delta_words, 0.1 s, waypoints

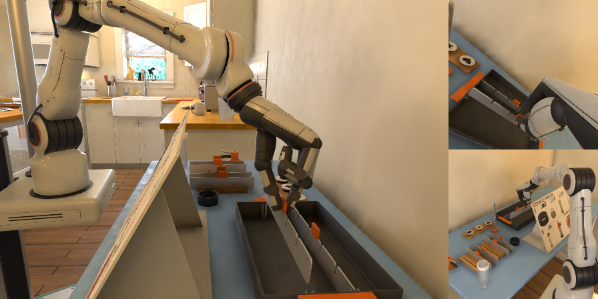R 115 216 483, -2 98 -18, 100 1 -3, 0, tips 21 56 176, 23 77 178, 9 64 89, -15 61 79, -31 59 72. Camera 332, 1 24 97, 100 -2 0

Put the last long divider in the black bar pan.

R right 3 down 5 away 2 tipnear 4 ccw 1 tipright 2 open 1t502517494i503483493m500499500r500500500l501499501
